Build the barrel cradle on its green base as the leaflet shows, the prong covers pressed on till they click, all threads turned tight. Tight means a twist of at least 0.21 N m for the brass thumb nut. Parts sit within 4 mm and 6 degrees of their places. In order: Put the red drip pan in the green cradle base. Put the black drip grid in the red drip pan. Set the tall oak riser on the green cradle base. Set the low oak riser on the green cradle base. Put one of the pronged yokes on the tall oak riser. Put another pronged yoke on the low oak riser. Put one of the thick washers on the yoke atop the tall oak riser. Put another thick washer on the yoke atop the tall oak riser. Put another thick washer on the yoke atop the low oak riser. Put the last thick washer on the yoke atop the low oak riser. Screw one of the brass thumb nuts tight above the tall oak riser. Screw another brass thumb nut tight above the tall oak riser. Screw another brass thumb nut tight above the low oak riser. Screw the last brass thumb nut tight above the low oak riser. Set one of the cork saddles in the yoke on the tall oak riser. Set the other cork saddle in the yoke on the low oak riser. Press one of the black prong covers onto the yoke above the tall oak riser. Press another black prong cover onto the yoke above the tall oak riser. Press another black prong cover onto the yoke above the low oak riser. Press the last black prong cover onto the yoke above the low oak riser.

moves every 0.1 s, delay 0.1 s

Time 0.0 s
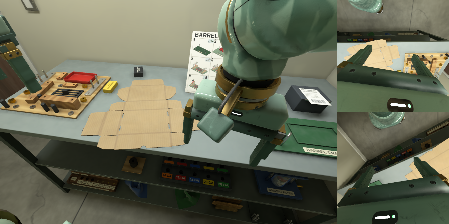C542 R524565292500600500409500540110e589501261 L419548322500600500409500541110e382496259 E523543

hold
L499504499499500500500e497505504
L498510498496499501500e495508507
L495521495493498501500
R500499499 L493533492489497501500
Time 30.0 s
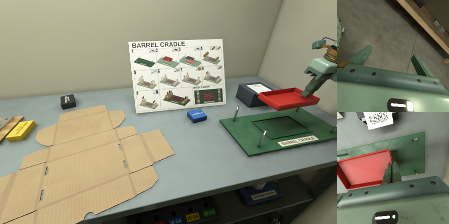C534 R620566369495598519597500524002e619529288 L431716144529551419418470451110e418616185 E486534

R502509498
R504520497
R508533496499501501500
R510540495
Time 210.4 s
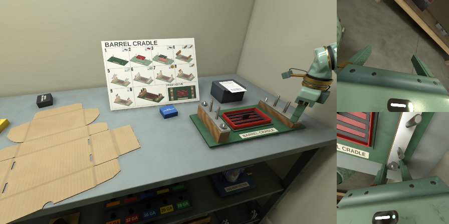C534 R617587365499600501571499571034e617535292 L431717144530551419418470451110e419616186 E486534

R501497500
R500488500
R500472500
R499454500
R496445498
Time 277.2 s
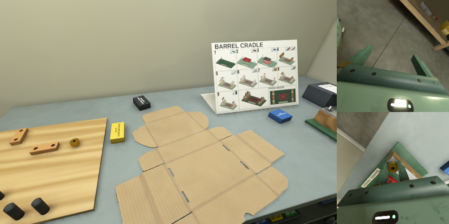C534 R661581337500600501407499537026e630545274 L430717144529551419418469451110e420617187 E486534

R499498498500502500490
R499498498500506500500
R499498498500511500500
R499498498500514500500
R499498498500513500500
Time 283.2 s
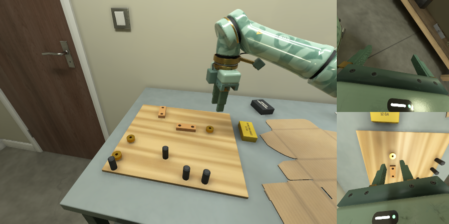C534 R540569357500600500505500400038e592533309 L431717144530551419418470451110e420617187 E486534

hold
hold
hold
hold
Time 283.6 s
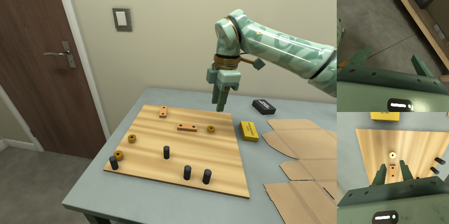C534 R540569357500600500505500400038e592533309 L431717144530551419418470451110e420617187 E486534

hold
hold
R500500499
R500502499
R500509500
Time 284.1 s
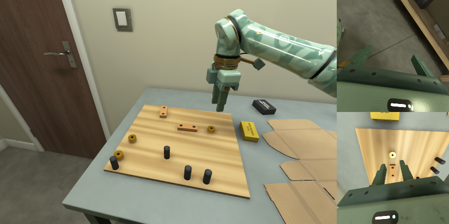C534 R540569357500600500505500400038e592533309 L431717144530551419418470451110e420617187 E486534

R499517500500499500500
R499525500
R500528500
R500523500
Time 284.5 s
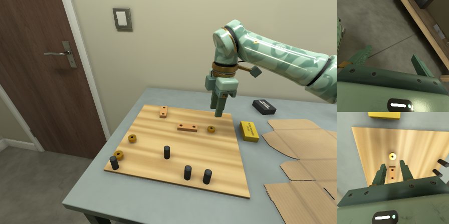C534 R540577357500600500506500400038e593539310 L431717144530551419418470451110e420617187 E486534

R500515500
hold
R501501499
hold
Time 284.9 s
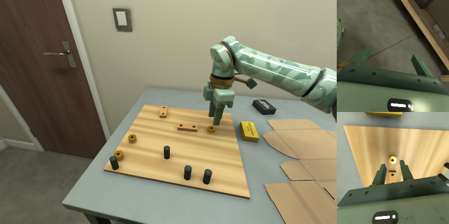C534 R540583357500600500506500400038e593541310 L431717144529551419418470451110e420617187 E486534

hold
hold
R499504499
R499510499
R499517499
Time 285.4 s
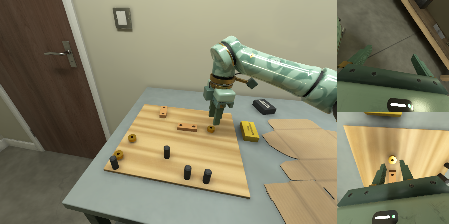C534 R540584357500600500506500400038e593542310 L431717144529551419418470451110e420617187 E486534

R500521500
R500521500
R500518499
R500512499
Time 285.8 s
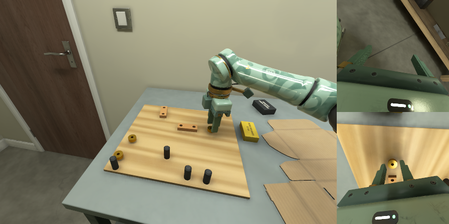C534 R540593357500600500506500400038e594547309 L431717144530551419418470451110e420617187 E486534

R500507500
R500503500
hold
hold
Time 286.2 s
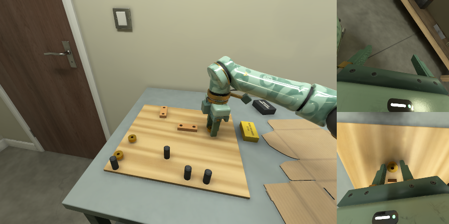C534 R540596357500600500506500400038e594548309 L431717144529551419418470451110e420617187 E486534

R500500499500500500462
hold
hold
R500499500
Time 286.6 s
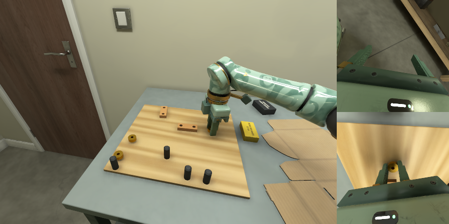C534 R539596357500600500506500400026e594548309 L431717144530551419418470451110e420617187 E486534

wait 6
R500498499
R500490499
R500478499
R500460499
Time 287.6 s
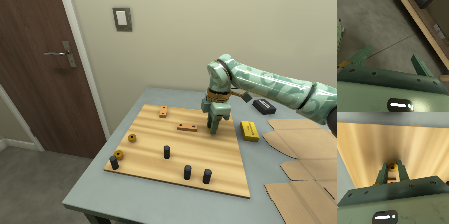C534 R539592357500600500506500400026e594546309 L431717144530551419418470451110e420617187 E486534

R500444499
R501435500500499500500
R504436499500497500500
R511446498500491500500
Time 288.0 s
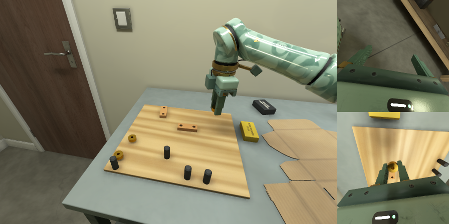C534 R540567357499600500508500400026e592531309 L431717144530551419418470451110e420617187 E486534

R518460496500483499500
R529477494500473499500
R536489493500466500500
R541496493499462500500
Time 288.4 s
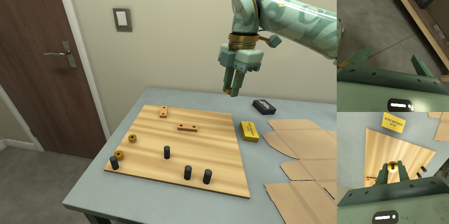C534 R551555354500600501543501410026e598523304 L431717144530551419418470451110e420617187 E486534

R543498492500460500500
R542499492500460500500
R543499492500459500500
R542499492500459500500
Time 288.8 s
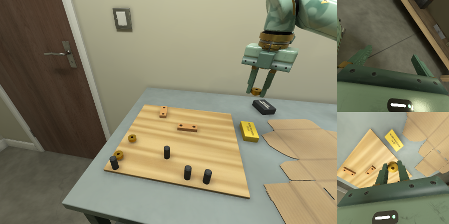C534 R569555351499600501586501448026e610522295 L430717144529551419418470451110e420617187 E486534

R542499492500459500500
R542499492500460499500
R542499492500460499500
R543499492500459499500
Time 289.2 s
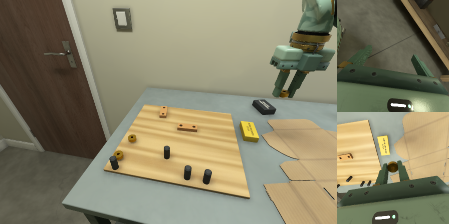C534 R587555348500600501600500504026e618522286 L431717144530551419418470451110e420617187 E486534

R543498492500459500500
R542498492499460500500
R542499492499460499500e511506486
R542499492500459499500e511510487
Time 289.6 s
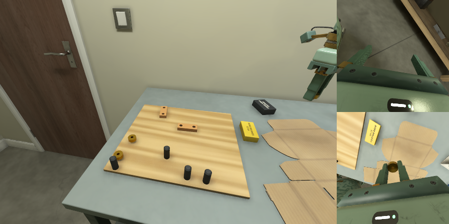C534 R605554345499600501580500560026e624524279 L431717144530551419418470451110e420617187 E486534

R541499492500460500500e509508489
R537498493500464500500e507506491
R532498494500469499500e505504492
R523499496500478499500e503503495
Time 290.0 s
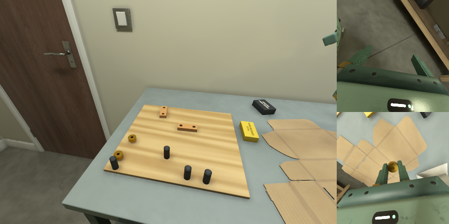C534 R621554342499600501540499592026e627527275 L430717144530551419418470451110e420617187 E486534

R514499497500486499500e501502500
R506499499500493499500
hold
hold
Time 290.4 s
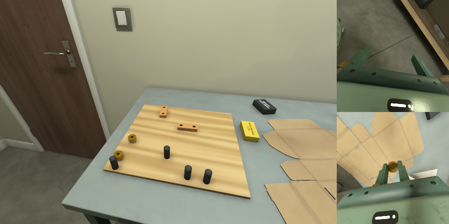C534 R625554341500600501527499596026e628527274 L430717144529551419418470451110e419616186 E486534

hold
hold
B500496497
B499489492
B499481486
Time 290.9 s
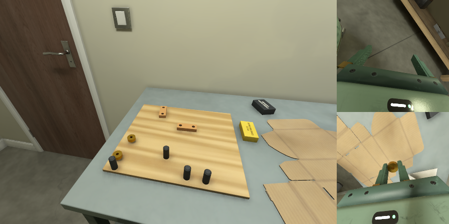C534 R625553341500600501527499596026e629527274 L431717144530551419418470451110e420616186 E486534

R503501500500500501500 B498474481
R501500500 B498467476
B497461471
B496455467
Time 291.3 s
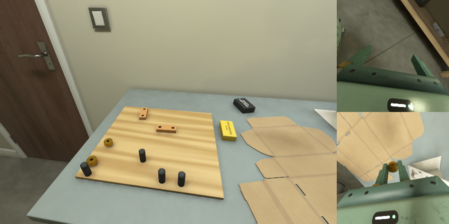C534 R625553341500600501527499596026e628527274 L431717144530551419418470451110e419616186 E486534

B495450464
B495447461
B495445459
B495444458
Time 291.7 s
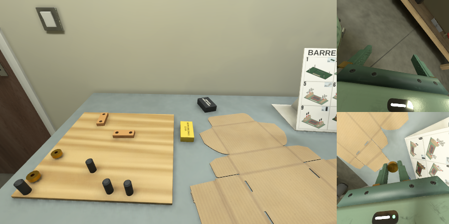C534 R625554341500600501527499596026e628527274 L430717144529551419418470451110e419617186 E486534

B495443458
B495444459
B495446460
B495450463
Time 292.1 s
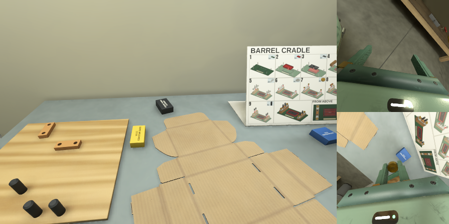C534 R625554341499600501527499596026e628527274 L430717144529551419418469451110e419617186 E486534

B496454466
B497459470
B497465474
B498472479
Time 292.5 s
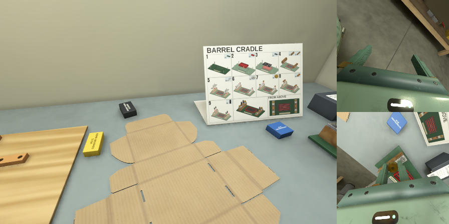C534 R625554341499600501527499596026e627527274 L430717144529551419418469451110e419616186 E486534

B499479484
B499487490
B499494496
hold
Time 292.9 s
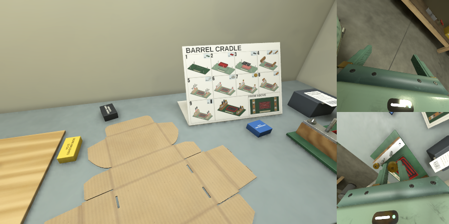C534 R625554341499600501527499596026e627527274 L430717144529551419418469451110e419617186 E486534

hold
hold
hold
hold
hold
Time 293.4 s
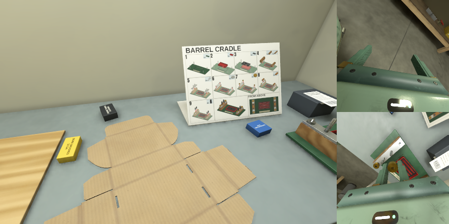C534 R625554341500600501527499596026e628527274 L431717144529551419418470451110e419617186 E486534

R498505502
R497513506
R494524513500501500500
R492532517
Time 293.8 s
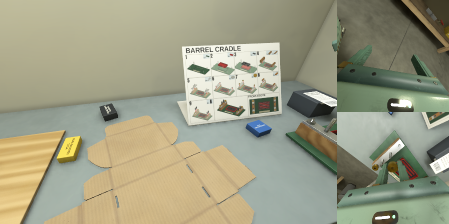C534 R624559344500600501528499596026e627529276 L430717144529551419418470451110e419617186 E486534

R491535518
R492531517
R494522512
R496513507
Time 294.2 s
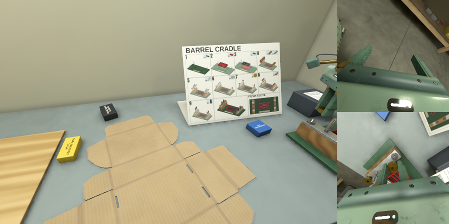C534 R620572351500600501528500596026e626532280 L431717144530551419418470451110e419616186 E486534

R498506503
hold
hold
hold
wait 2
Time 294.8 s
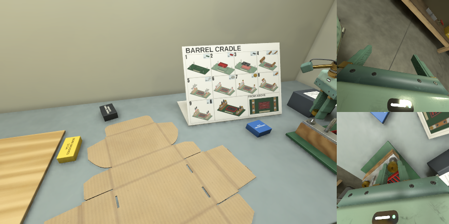C534 R620574352499600501528499596026e625533280 L431717144529551419418470451110e419617186 E486534

hold
R500500500
R500503500
R500505500
R500505499
R500505499
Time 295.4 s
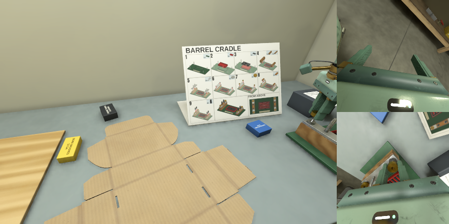C534 R620576352500600501528499596026e626534280 L431717144529551419418470451110e419616186 E486534

R500505499
R500505500
R500505500
R500505499
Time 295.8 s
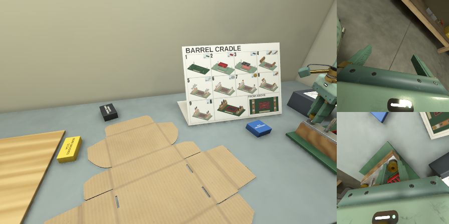C534 R620578352499600501528499596026e626535280 L431717144529551419418470451110e419617186 E486534

R500504499
hold
hold
R500501500500523500500
R500501500500545500500
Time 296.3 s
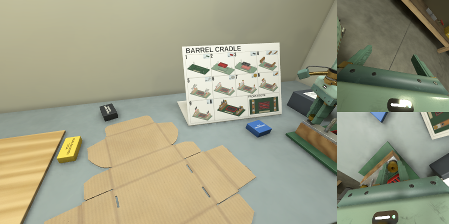C534 R620579352500600501531499595026e626535280 L431717144529551419418470451110e419617186 E486534

R500501500500554500500
R500501500500554500500
R500500500500555500500
R500500499500555500500
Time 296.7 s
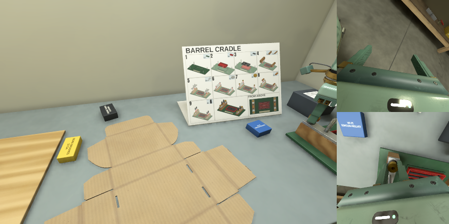C534 R620579352500600501589500546025e626536280 L431717144529551419418470451110e419617186 E486534

R500500499500555500500
R500500499500554500500
R499500499500555500500e501499501
R499500500500555500500
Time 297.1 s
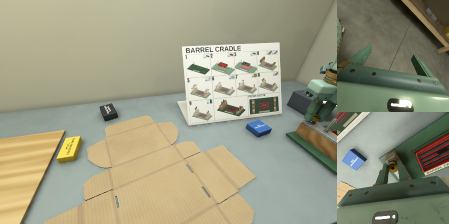C534 R620579352500600501595500469025e626537280 L431717144529551419418470451110e419616186 E486534

R499500500500555500500
R499500499500554500500
R499500499500554500500
R499500500500555500500
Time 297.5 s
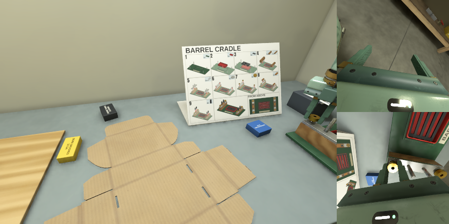C534 R620579352500600501544501410025e626538280 L430717144529551419418470451110e419616186 E486534

R499499500500555500500
R499499500500555500500
R499499500500554500500
R499499500500554500500
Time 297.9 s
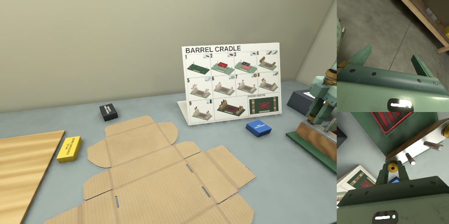C534 R620579352500600500466500406025e626539281 L430717144529551419418470451110e419616186 E486534

R499499500500555500500
R499499500500555500500e500499500
R499499500500554500500
R499499500500554500500
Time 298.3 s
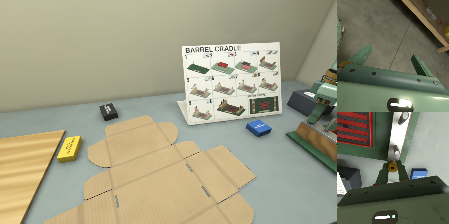C534 R620579352499600501409500459025e626540281 L430717144529551419418470451110e419617187 E486534

R499499500500554500500
R499499500500551500500
R499499500500533500500
R499499500500513500500
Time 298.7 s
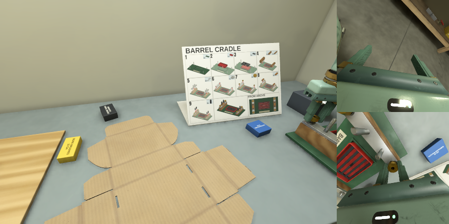C534 R620579352499600501405499530025e626541281 L430717144529551419418470451110e419617187 E486534

hold
hold
R500499500500476500511
R500499500500453500500
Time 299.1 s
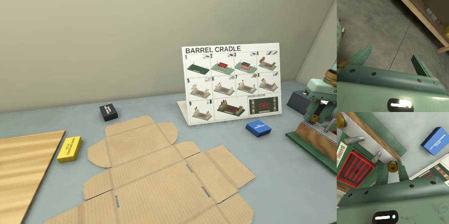C534 R620579352499600501405499533025e626541281 L430717144529551419418470451110e419617187 E486534

R499499500500443500500
R500499500500443500500
R500499500500443500500
R500499500500443500500
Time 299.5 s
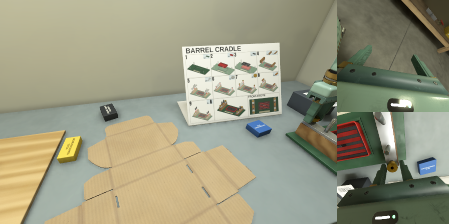C534 R620579352499600501411500454036e626540281 L430717144529551419418470451110e419617187 E486534

R500500500500443500500
R500500499500443500500e502494498
R500500499500443500500
R500499499500443500500
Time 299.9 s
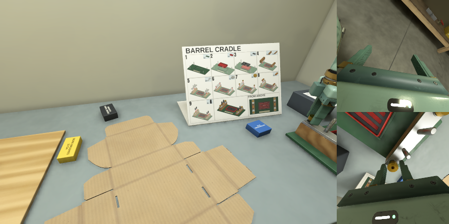C534 R620579352499600500475500403036e626538281 L430717144529551419418470451110e419616186 E486534

R500499500500443500500
R500499500500443500500
R500499500501443500500
R500500500501443500500
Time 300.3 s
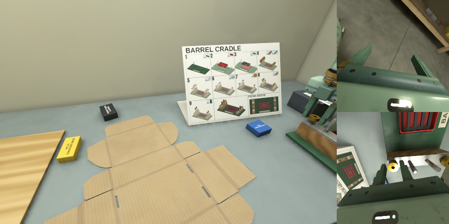C534 R620579352500600500555501416036e626537280 L431717144529551419418470451110e419616186 E486534

R501500499500443500500
R500500499500443500500
R500499500500443500500
R500499500500443500500
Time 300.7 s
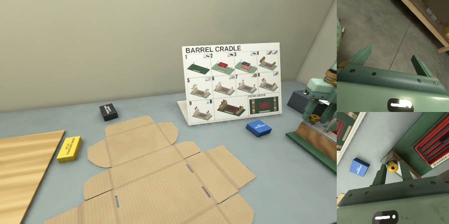C534 R620579352500600501599501484036e626537280 L431717144529551419418470451110e419616186 E486534

R500499500500442500500
R500499499500443500500
R500500499500443500500e501495499
R500500500500443500500 Le500500500
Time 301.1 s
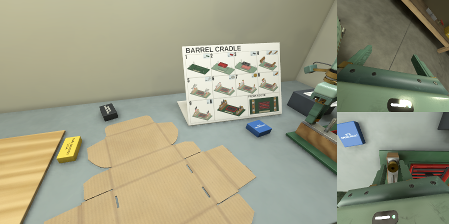C534 R620579352500600501578500563036e626536280 L431717144529551419418470451110e419617187 E486534

R500499500500443500500
R500500500500443500500
R500499500500443500500
R500499499500443500500
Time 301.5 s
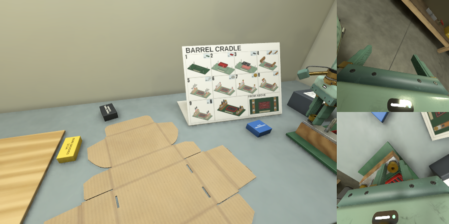C534 R620579352499600501506499600036e626535280 L431717144529551419418470451110e419616186 E486534

R500499499500442500500e498494499
R500500499500447500500
R500499500500466500500
R500500500500487500500
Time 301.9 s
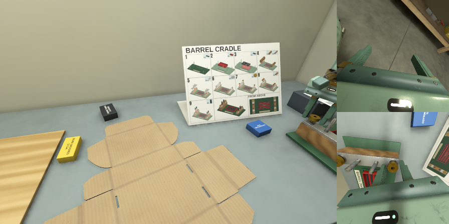C534 R620579352499600501434499575036e626533280 L431717144529551419418470451110e419616186 E486534

hold
hold
R500499499500523500485
R500499499500546500500
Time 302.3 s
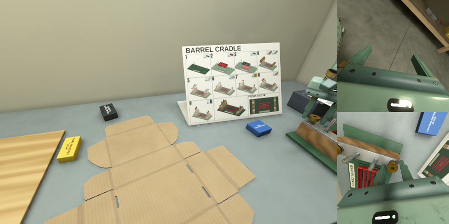C534 R620579352499600501433499574036e626534280 L431717144529551419418470451110e419616186 E486534

R500500500500556500500
R500500500500557500500
R500500500500557500500
R500500500500557500494
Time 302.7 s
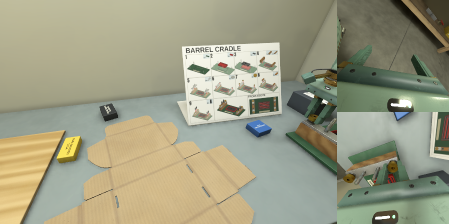C534 R620579352500600501507499600026e626535280 L431717144529551419418470451110e419616186 E486534

R500500500500557500500
R500500500500557500500
R500500500500557500500
R500500500500557500500
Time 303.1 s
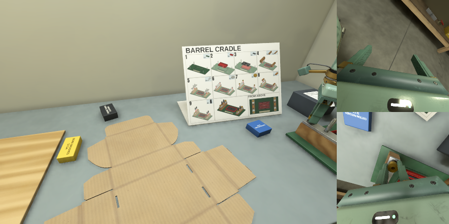C534 R620579352500600501579500562026e626536280 L431717144529551419418470451110e419616186 E486534

R500500499500557500500e501500499
R500499499500557500500
R500499499500557500500
R499499500500557500500
